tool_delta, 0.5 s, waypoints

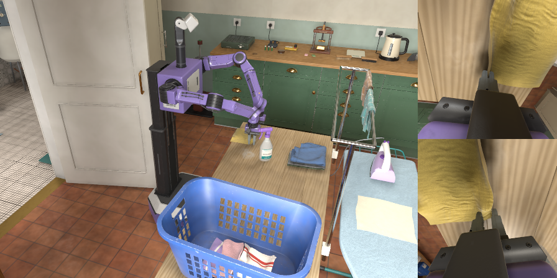R 271 1219 1917, 0 100 0, 97 0 -24, 21. L 321 1215 2061, -3 100 1, -94 -3 34, 2. Base. Camera 2032, 0 53 85, 100 1 0

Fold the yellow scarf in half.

R500493501500500500490 L500500500500500500498 B500500500
